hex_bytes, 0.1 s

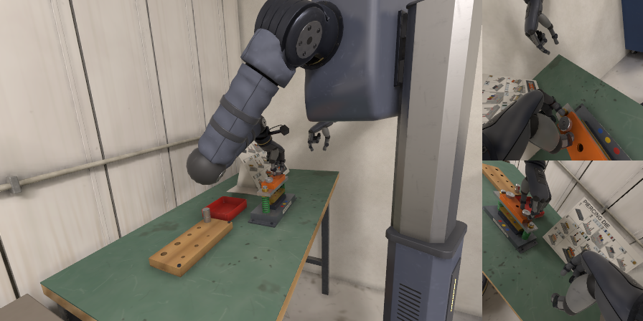R 336 192 1027, 0 100 0, -98 0 21, 23, tips 15 20 124, 15 73 126, 7 44 74, -10 41 66, -21 39 59. L 127 243 874, 2 100 -1, -62 0 -79, 21, tips 15 -22 124, 15 -73 125, 6 -43 74, -10 -40 66, -22 -39 59. Base. Camera 1206, -2 21 98, 100 8 0

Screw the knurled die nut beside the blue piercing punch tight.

800800800800800800C2B8008008008008008008008008008008008008008008007FD8067FE809803712C78800800800800800800800800800800800800800800800800800800
